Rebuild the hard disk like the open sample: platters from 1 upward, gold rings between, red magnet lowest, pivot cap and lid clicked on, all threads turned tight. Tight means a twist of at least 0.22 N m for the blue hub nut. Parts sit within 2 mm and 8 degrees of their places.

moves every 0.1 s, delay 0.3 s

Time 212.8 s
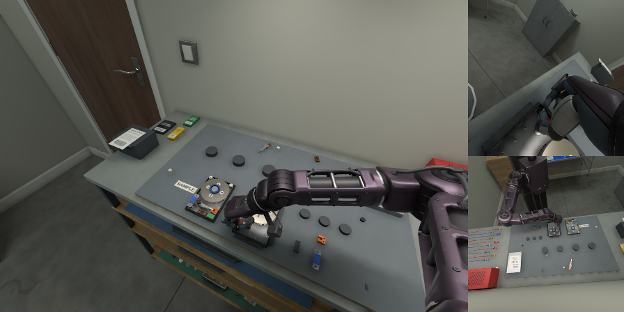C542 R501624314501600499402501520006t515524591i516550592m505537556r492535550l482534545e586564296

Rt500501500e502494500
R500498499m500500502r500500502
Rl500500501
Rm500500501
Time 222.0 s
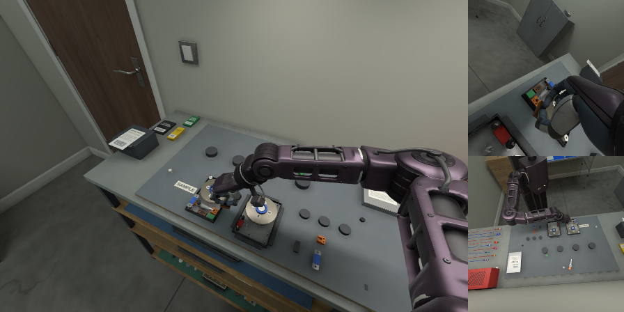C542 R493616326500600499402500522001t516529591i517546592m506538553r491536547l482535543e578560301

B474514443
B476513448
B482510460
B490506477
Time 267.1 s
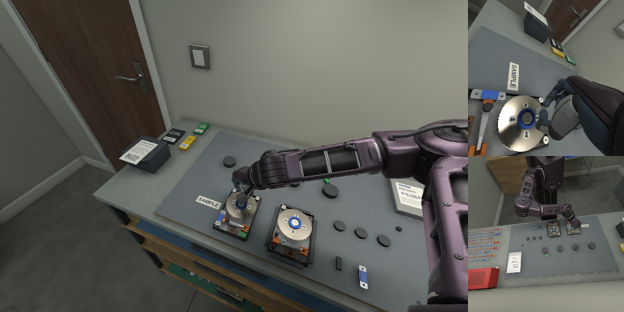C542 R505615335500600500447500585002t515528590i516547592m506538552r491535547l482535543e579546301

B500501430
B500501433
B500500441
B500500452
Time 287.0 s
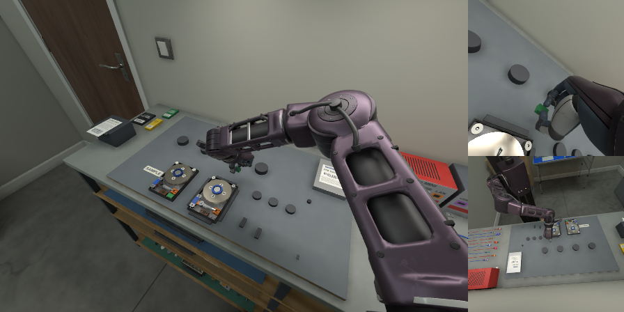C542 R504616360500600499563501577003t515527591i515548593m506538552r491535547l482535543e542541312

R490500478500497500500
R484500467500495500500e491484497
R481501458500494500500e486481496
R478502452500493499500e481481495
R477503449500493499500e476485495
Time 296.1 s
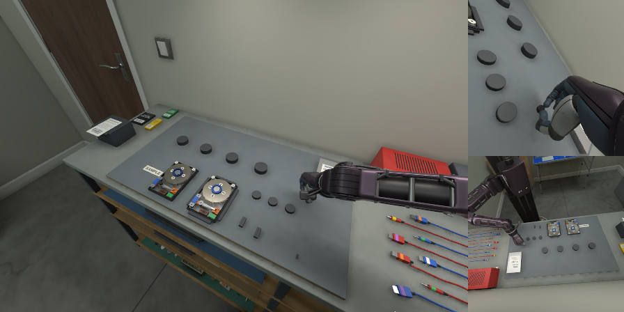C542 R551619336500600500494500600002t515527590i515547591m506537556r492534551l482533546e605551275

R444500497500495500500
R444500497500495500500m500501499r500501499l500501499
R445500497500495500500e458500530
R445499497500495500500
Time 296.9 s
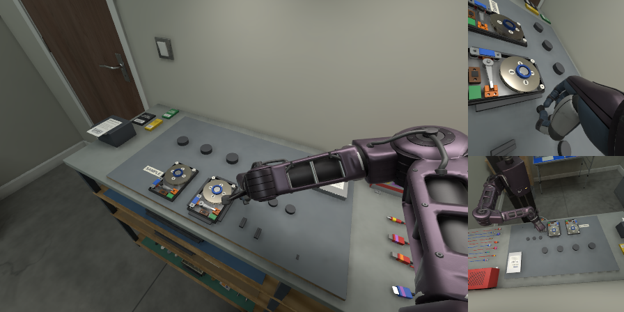C542 R504619335500600500479500598003t515527590i515547591m506538553r492534548l482534543e575551304

R458503497500496500500e463505508
R470507498500497500500
R484507499
R494503499
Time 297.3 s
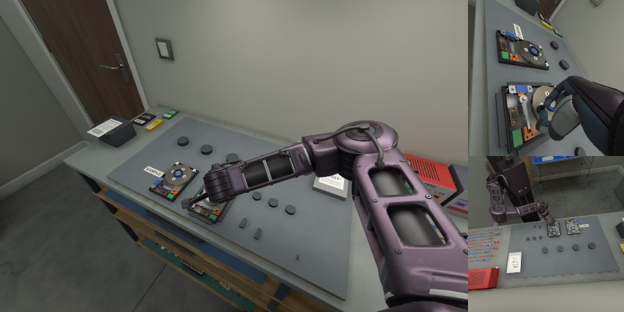C542 R481619334500600500472500596003t515527590i515547591m506538553r491535547l482535543e555553311

hold
R500500499
hold
R500500500
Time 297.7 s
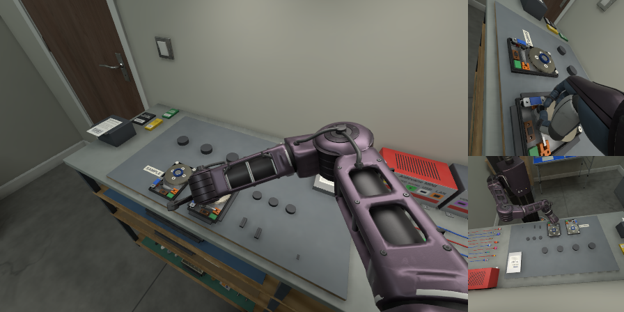C542 R475621334500600500471500596003t515527590i515547591m506538553r491535547l482535543e547555312

R501500500499500499500
R502501500498500499500
R501501500
R500501499
R499501499
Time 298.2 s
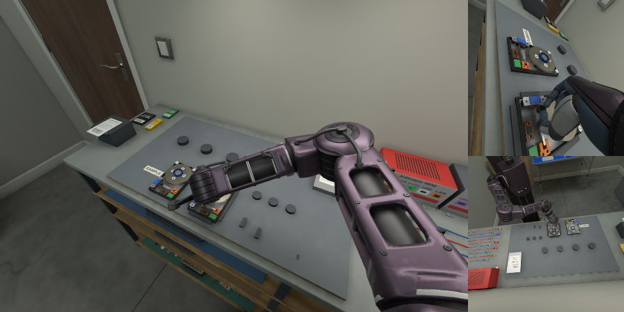C542 R476621334501600498471502596003t515527590i515547591m506538553r491535547l482535543e547555312

R499502499
hold
R499501499
R499501499
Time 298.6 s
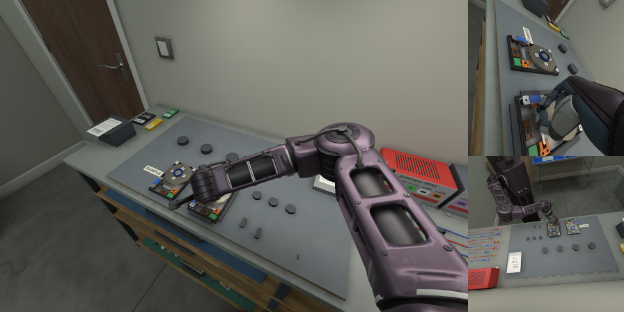C542 R476622334501600498471502596003t515527590i515547591m506538553r491535547l482535543e547555312

R500502499
R500502499
R499503499
R499500499
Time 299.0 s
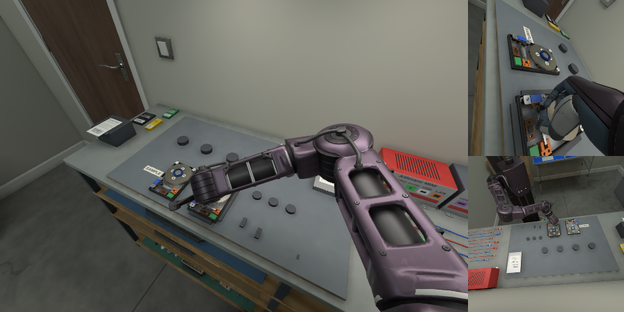C542 R476623334501600498471502596003t515527590i515547591m506538553r491535547l482535543e547556312

hold
hold
R499499499
hold
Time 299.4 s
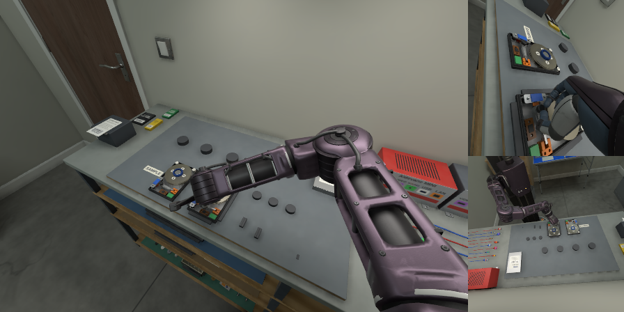C542 R476623334501600498471502596003t514527590i516547591m506538553r491535547l482535543e547556312

hold
R499500499t501509495i501493496m500499501r500501501l500499501
R499503499t502515492i503487492
R499505499t503519489i504484489
R499506499
R499509499t503520488i504483489m500501499r500500499
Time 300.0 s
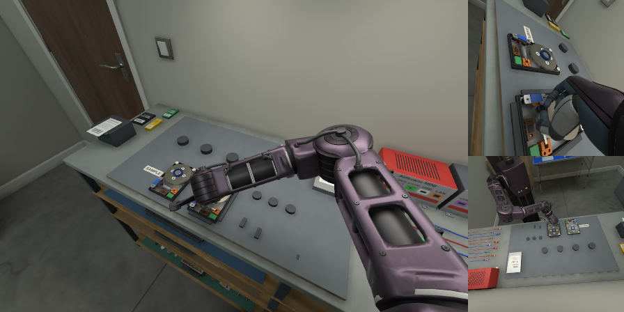C542 R476623334501600498471502596002t514527590i516547591m506537553r491536548l481535543e547556312

R499511499l500501499
R499513499t503520489i504483489
R499514499
R498501501500500500500
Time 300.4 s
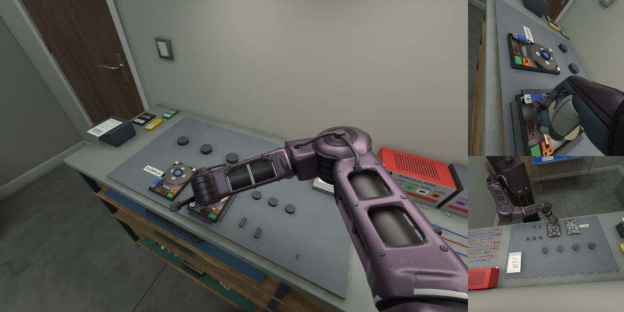C542 R476624335500600499471501596002t514528590i516547591m506538553r491536548l481535543e547557313

R499500500499500499500
R499502500
hold
hold
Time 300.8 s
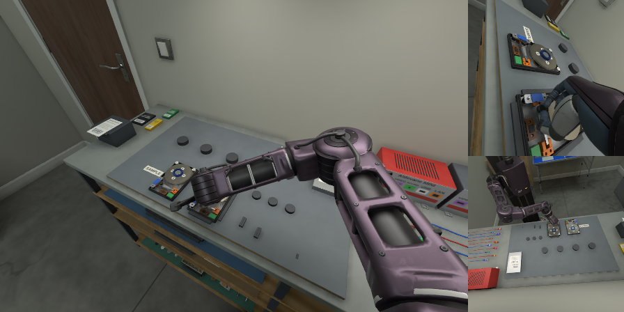C542 R476623334500600498471502596002t513527591i516546591m506538553r491536547l481535543e547557312

hold
R499502499t503518490i503485490
R499501499t501508496i501493496
Rt500499500i500501500
R499500499t500497500i500503500
R499498499t500494501i499505500
R499496499t500495500i499505500
R499493499t500499500i499505500m500499504r500500501l501499503
R499492499t501502499m500498506r500498505l501498504
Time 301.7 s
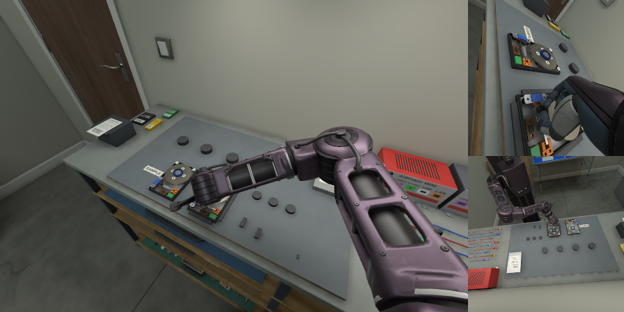C542 R476624334500600498471502596003t513527591i516547591m506538553r491536547l481535543e548557312

R499494499m499499507r500499504l501497504
Rm499500506r500497504l500499504
Rr500498503
Rm500500502r500499503l500501502
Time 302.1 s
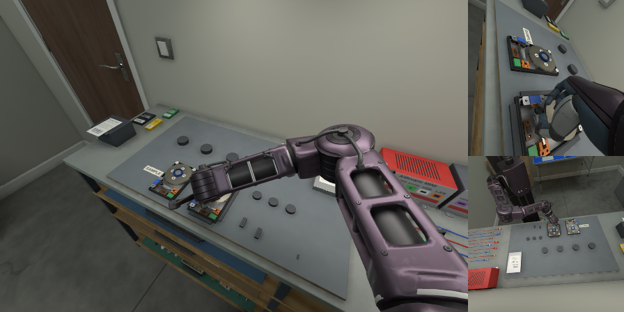C542 R476621334500600498471502596008t514524591i515553591m506537557r491535550l482534545e548555312

R501499499t500494500i499506500m500500501
R506494501500498500500t499484503i498518503m500500501l501500501
R514488503500496500500t499482509i497524512r500501501
R527491505500494500500t499480513i499523513e531490495
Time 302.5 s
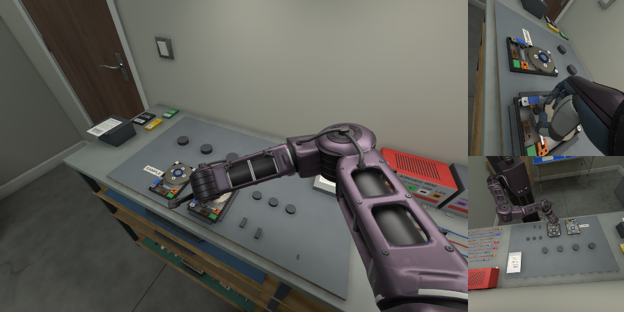C542 R476621334501600498471502596008t514525590i515554592m505537561r491533554l482533549e548555312

R539496508501492500500t501482511
R547500510500490500500r500500501
R550500511500489500500t500494501i501502500e549492481
R551499511500489500500t499497500i500502500e546490478
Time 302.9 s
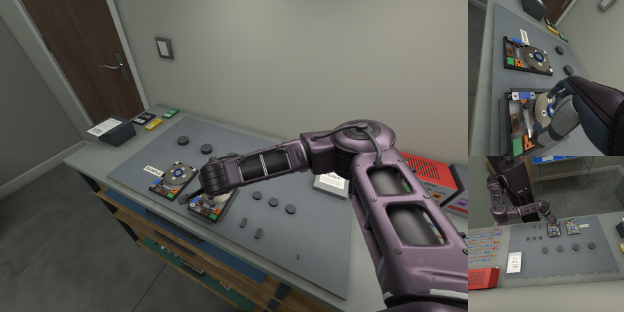C542 R483618335501600498466502594038t513507599i512579603m505537562r492534555l482533549e556553311

R551499511500489500500e542491476
R551500511500489500500e538491475
R551500511501490500500e533492475
R551499511501490500500e528492476
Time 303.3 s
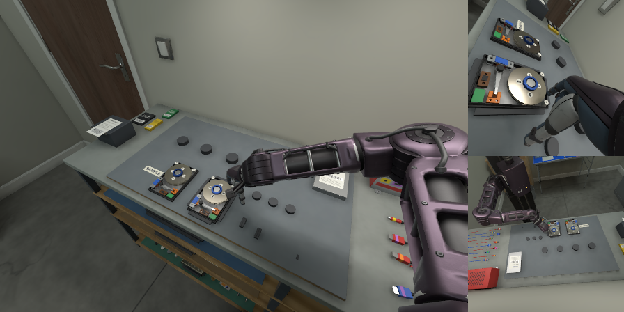C542 R507618341501600499449501586055t513494605i513585605m505537562r492534556l482533550e581549300

R551499512500489499500e525499477
R551499512500489499500e522504478
R551500511500488500500
R550500511501488500500
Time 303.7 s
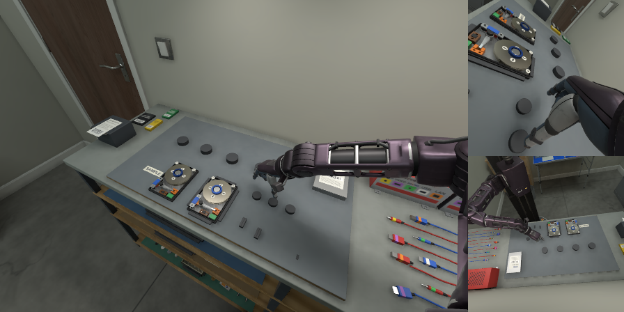C542 R527618345500600499438500579056t513493604i513585605m505537562r492534556l482533550e591546292

R551500511501488500500
R551500511500489499500
R550499511500489499500
R548499511500488500500e496510504
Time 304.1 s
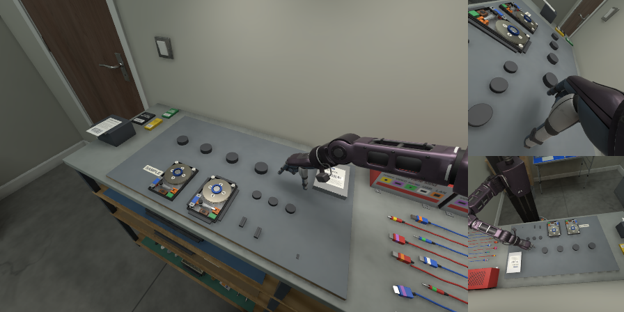C542 R549617351500600500426500567056t513493604i513585605m505537562r492534556l482533550e599549283

R546500511501489500500e491508512
R539502509501491499500
R529504506500494499500
R515503503500497499500
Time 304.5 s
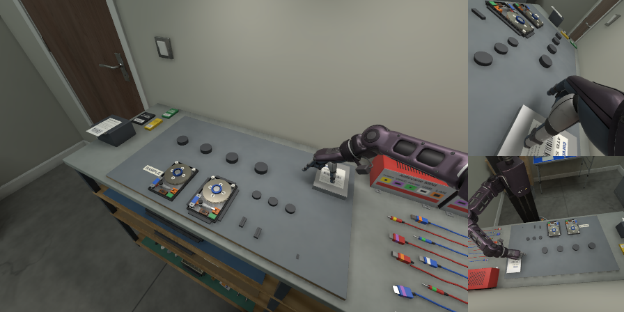C542 R574617356499600500415500552056t513493604i513585605m505537562r492534556l482533550e599556283

hold
hold
hold
hold
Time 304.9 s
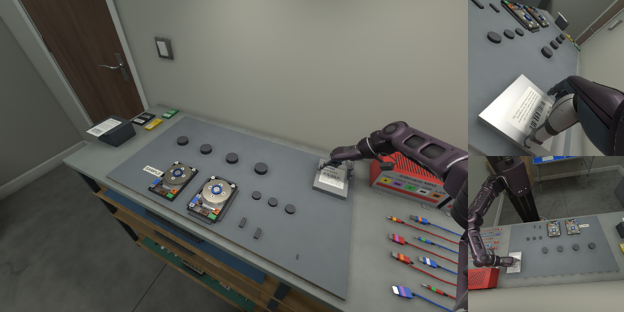C542 R585619358499600500411500546056t513493604i513585605m505537562r492534556l482533550e596559287

hold
Rt500497499i501504498m500501504r500500501
Rt500489495i502513494m499508518r499501512l500499506
Rt500482490i504519489m498538534r498521535l499505524
Rt499480487i504521486m498566526r495556539l495532538
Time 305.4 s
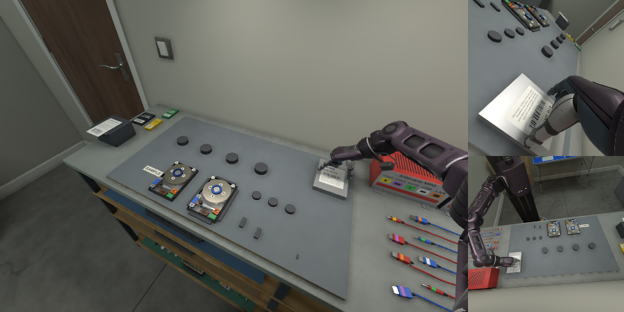C542 R585619359500600500411500546056t513492604i513586605m505537563r492534556l482533550e596559287

Rt499485489i503514490m499566510r499575519l492567520
Rt500492493i502509493l492565500
Ri501504497l496544482
Rr501510494l500512490
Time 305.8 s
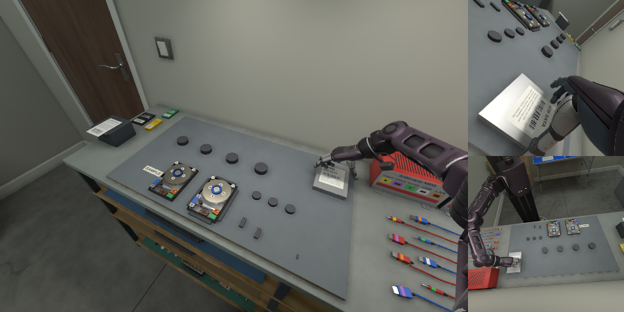C542 R585619359500600500411500546081t513474594i516604595m502582598r489565597l480546583e596559287

R499500499t500503502i500493505m500496504r500497503l502499501
R499505499t500504504i500494505r500496504l502497503
R499511498i500494505m500495504l501498503
R499514499t500504503i500495503m500494504r500495504l501499502
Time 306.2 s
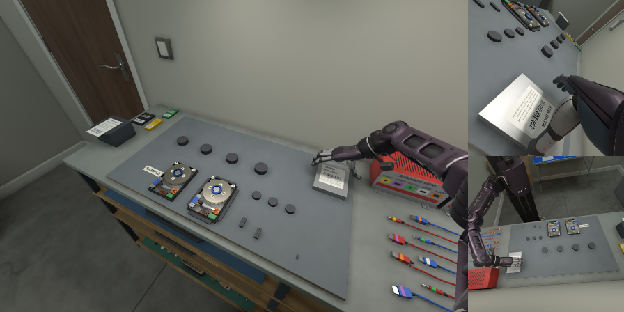C542 R585619359500600500411500546081t513469590i518609591m503610592r490610589l475601574e596559287

R499514499
R498509499t500503501
R498504499t500503502
R499501499
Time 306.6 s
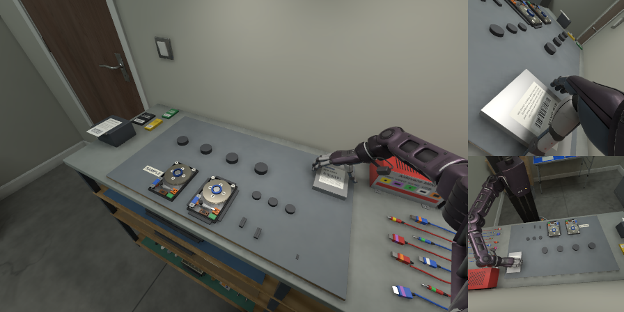C542 R585625358500600500411500546081t513474594i518601596m503602597r490603594l476598577e595563288

hold
Ri500501499
Rt500503502i500497502m500498501
Rt499500500i500500501m501500500
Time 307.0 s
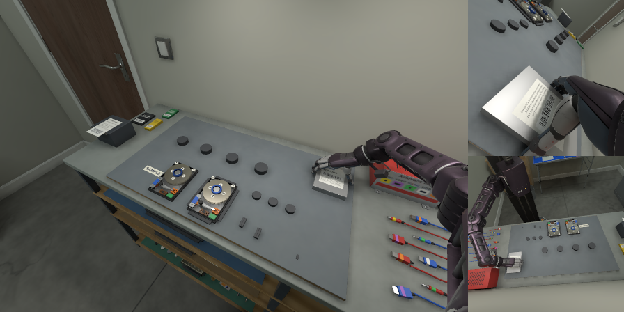C542 R585626358500600500411500546081t513477596i518601597m503601598r490602595l476598578e594563288

Rt500504502m500499500
Rt500499500m500501500
Rm500501500
Rt500498499
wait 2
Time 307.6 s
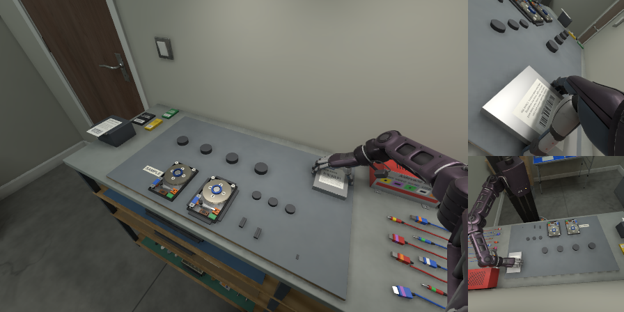C542 R585626358500600500411500546081t513479598i518601598m503601598r490602595l476598578e594563288

R499499498t500505503i500493504m500495503r500495503l500496504
hold
Ri500493504m500495503r500495503l500496504
R499499499t500499500i500499500m500495503r500496503l500496503
Rt500498499m500495503r500496503l500493505
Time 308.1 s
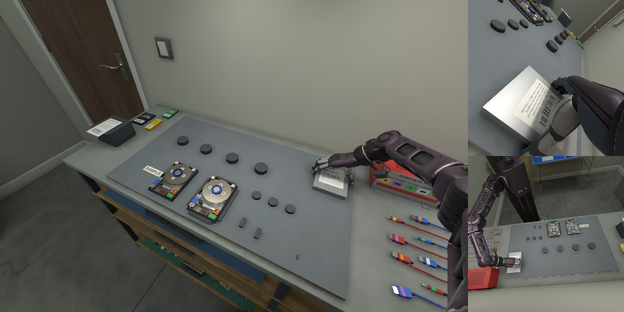C542 R585626358500600500411500546081t513479597i518600598m503601599r490601596l476598578e595563288

Rm500495503r500495503l500492505
Rt500504501i500497501m500500499r500495502l500496503
Rt500513505i500493503m500499500
Rt500520507i500490504m500497500
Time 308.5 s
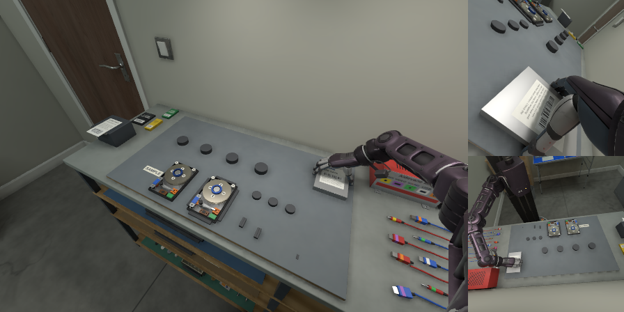C542 R585626358500600500411500546081t512478598i518597600m503594603r490594600l476590584e595563288

Rt500520506i500490504m500494501r500496501
Rt499520505i500488504m500492501l500499500
hold
Ri500486505m500492502
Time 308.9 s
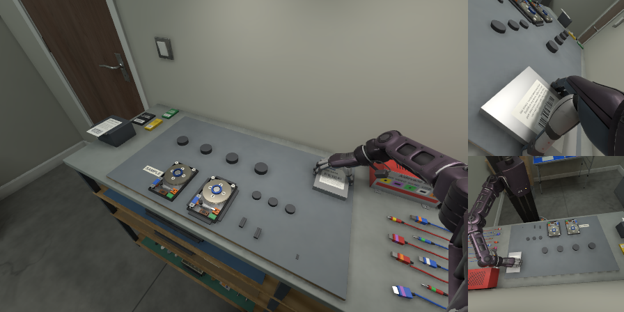C542 R585626358500600500411500546081t513482600i518595601m503594603r490593601l476588586e595563288

Rt497518504
hold
R499494499
R499484499
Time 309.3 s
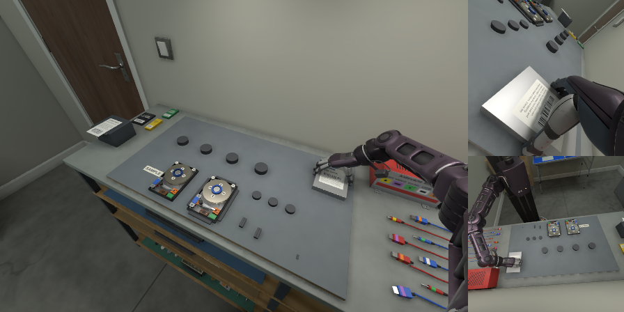C542 R585626358500600500411500546081t514484600i518596601m503594603r489594600l476586586e595563288

R490478499
R475478498t497517504r501494502
R460484497e505485495
R450492496e501487500
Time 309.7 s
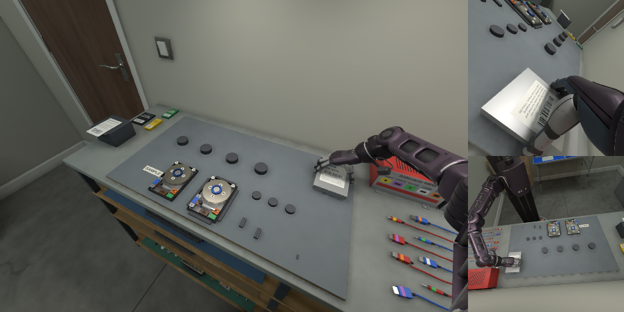C542 R583620358500600500411500546081t513484600i518596601m503594603r489594600l476587586e596560286

R444497496
R443499496
R443499496t496517504m501492501
R443499496e487493515
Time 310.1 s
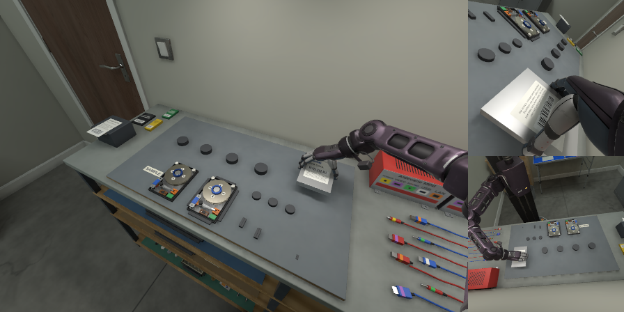C542 R566617357501600500411501546081t513483600i518595601m503594603r490594600l476587586e597556286

R444499496e482491517
R444499496e479492519
R444499496e476491519
R444499496e472490520
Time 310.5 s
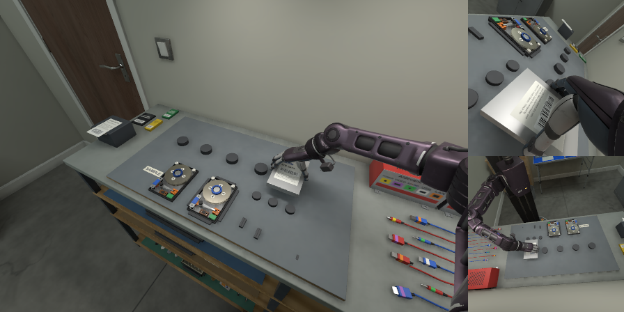C542 R539617356501600500411500546081t512483600i518595601m503594603r490594600l476587586e591552293

R444499496t498517504i499487504r500493502e468489520
R444498496e464489520
R446499496e463492518
R448499496
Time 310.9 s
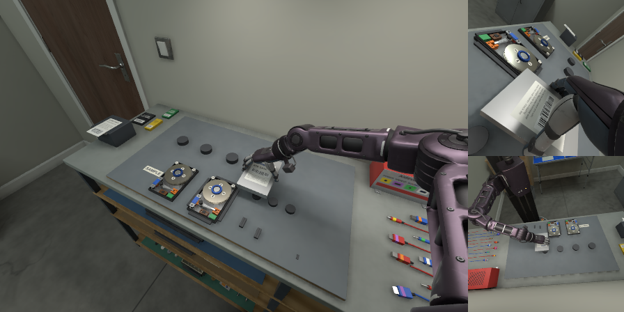C542 R515617355500600500411500546081t512483600i518595601m503594603r490594600l476587586e578548302

R457499497t499516504i499487504
R466500497
R479500498
R491500498
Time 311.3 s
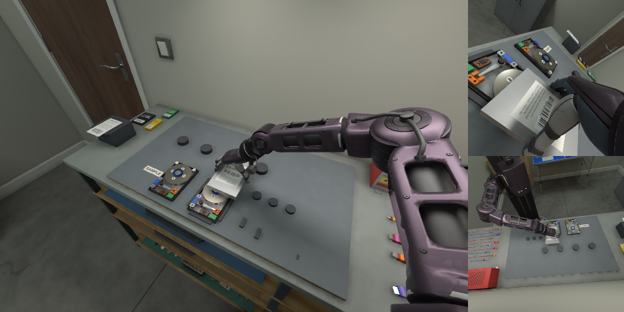C542 R494617354500600500411501546081t512483600i518595601m503594603r490594600l476587586e563545308

R498499499
hold
hold
R496499489499500500500
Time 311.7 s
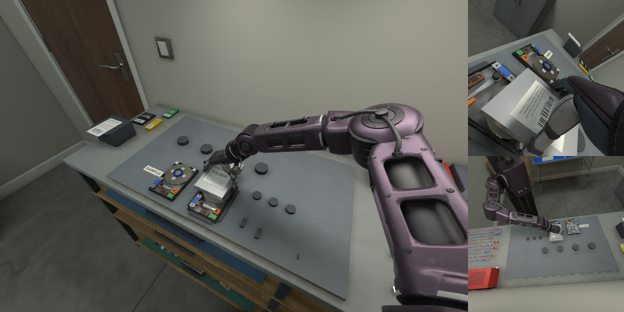C542 R488617354500600500411500546081t512483600i517595601m503594603r490593600l476587586e559545310

R492499478498500501500
R489499469497499501500
R488501466496499501500
R491508475497499501500e497501501
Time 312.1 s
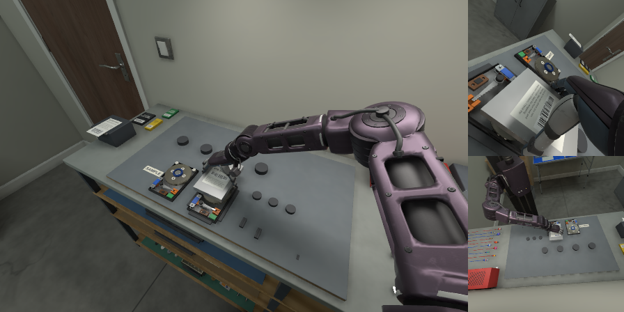C542 R487617349499600499411500546081t512483600i517595601m503594603r490593600l476587586e559543309

R495515488e500513502
R499511496e501514502
Rt497515503r501492502e502504500
R499499499
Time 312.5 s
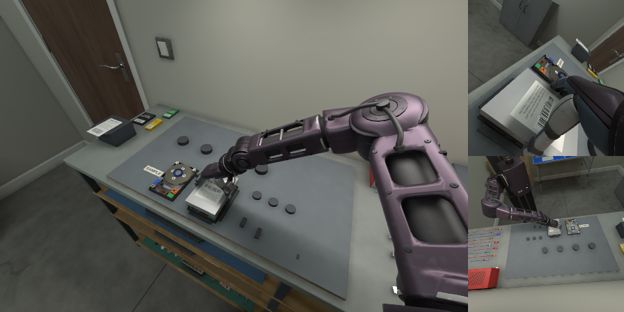C542 R483620340498600495410501544081t513483600i517595601m503594603r490593600l476587586e558542310

hold
R499500499
R499502499
R499503499
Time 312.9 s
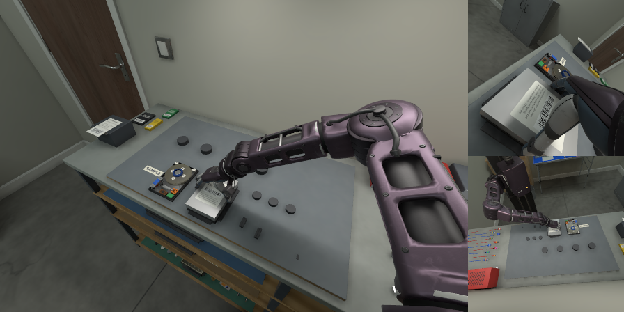C542 R483621339498600495410501545081t513484600i517595601m503594603r490593600l476587586e558544310

R499503499
R499504499
R499504499
R499504499
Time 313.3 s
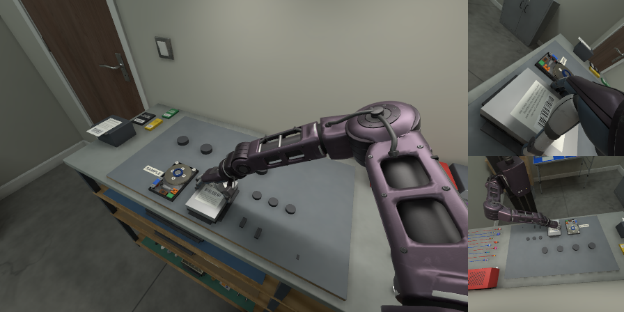C542 R483622339498600494410501545081t513484600i517595601m503594603r490593600l476587586e558544310

hold
R499499499
Rt496513503l500500501
hold
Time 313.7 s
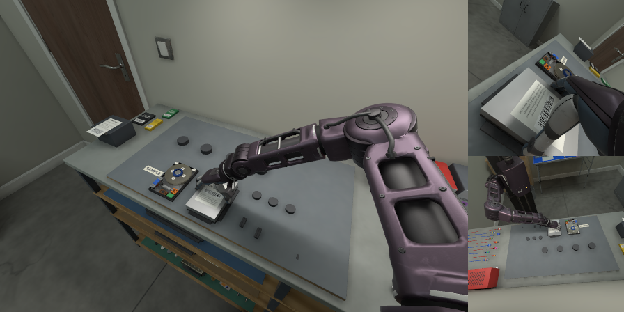C542 R483623340498600495411500545081t513484600i517595601m503594603r490593600l476587586e557545310

hold
hold
hold
R500501499t497517504i499485505m501491502r501491503
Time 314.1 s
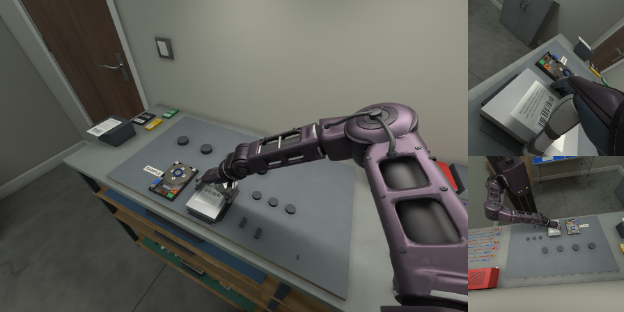C542 R483623339498600495410501545081t512483600i517595601m503594603r490593600l476587586e558545310

R500503499t497526505i499480505m501488502r501490503
R500505499t498527505
R500507499r500489503
R500509498
R500511499
R500514499r501489503e500512501
R500515499t501535505i500481505m500489502r500495502e501516501
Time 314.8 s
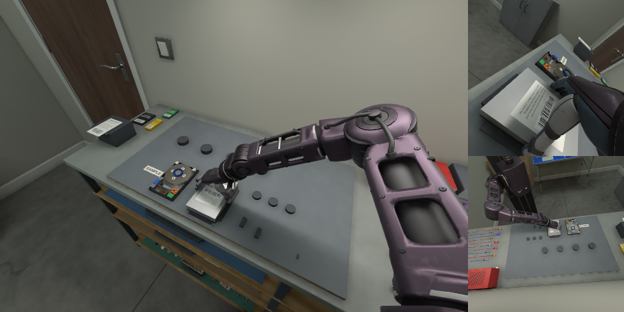C542 R483624340498600495410500545081t512483600i517594601m504593603r490593601l476587586e558546311

R499501501500500500500e500500500
R499500500499500499500
hold
hold
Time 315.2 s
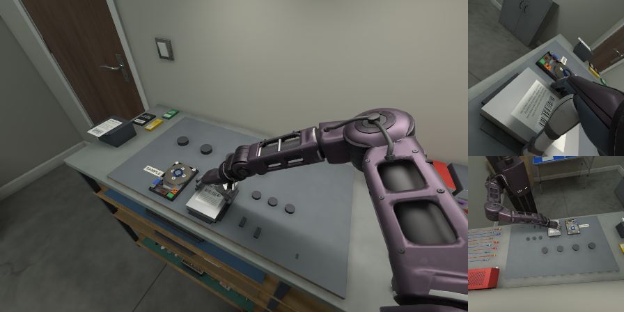C542 R483624341497600496410499545081t512483600i517595601m503594603r490594600l476587586e558547311

Rr500492502
hold
Rt500532504i499481505r500493502
R499503499499501500500t499515504i500491503m500494501r500497501
